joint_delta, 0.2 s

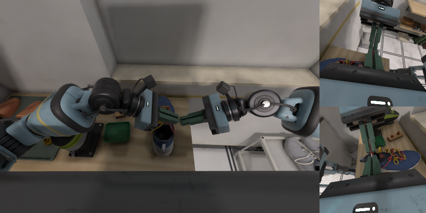R joints 96 62 -92 127 -61 29 -53, 373 -79 983, 0 89 -46, 100 0 1, 3. L joints 74 33 -63 124 -103 53 -13, 373 -46 997, 0 -85 -53, -100 0 -1, 4. Torso joints 447. Base. Head 0 54. Camera 163 0 1351, 59 0 -81, 0 -100 0

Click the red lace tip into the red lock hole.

R493501504499507499490511 L500500500500500500501496 B500500500
